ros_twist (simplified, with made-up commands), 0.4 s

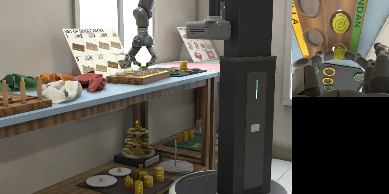R 473 230 63, 0 0 -100, 81 59 0, 29, tips 0 -30 158, 30 106 170, 0 22 160, -30 105 171. Base. Camera -1518 1248 277, 87 -45 -17, -46 -89 -1

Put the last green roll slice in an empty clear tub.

twist: {linear: {x: 0.000, y: -0.002, z: 0.047}, angular: {x: 0.00, y: 0.00, z: 0.00}}
gripper: {position: 0.049}
thumb: {thumb_x: 0.000, thumb_y: -0.023, thumb_z: 0.009}
index: {index_x: 0.000, index_y: 0.021, index_z: -0.014}
middle: {middle_x: 0.000, middle_y: 0.037, middle_z: 0.012}
ring: {ring_x: 0.000, ring_y: 0.023, ring_z: -0.014}
cmd_vel: {linear: {x: 0.000, y: 0.000}, angular: {z: 0.000}}
